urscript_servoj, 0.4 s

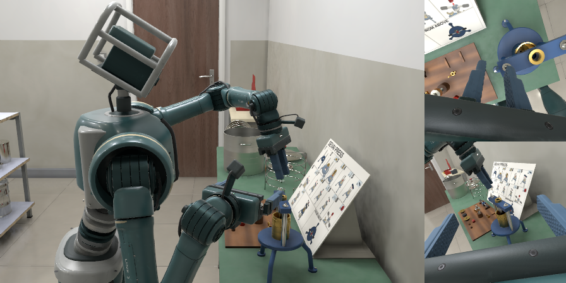R joints 2 22 57 139 -67 93 -21, 301 -278 324, 60 80 -7, 80 -61 -3, 110. L joints 106 19 -89 98 -87 84 36, 461 -6 263, 26 -13 -96, -69 -72 -9, 26. Torso joints 363. Base. Camera 88 -1098 655, 15 96 -26, 99 -15 0
servoj([0.0358, 0.3825, 0.9971, 2.4328, -1.1764, 1.6192, -0.3698]) # right
rq_move(0) # right
servoj([1.8555, 0.3336, -1.5475, 1.7179, -1.5213, 1.4705, 0.6276]) # left
rq_move(194) # left
set_torso([0.363])
set_base([0.000, 0.000, 0.0000])

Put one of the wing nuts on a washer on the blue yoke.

servoj([0.0358, 0.3829, 0.9966, 2.4328, -1.1775, 1.6191, -0.3697]) # right
servoj([1.7336, 0.5896, -1.6188, 1.8094, -1.5765, 1.4254, 0.2402]) # left
set_base([0.000, 0.000, -0.0002])
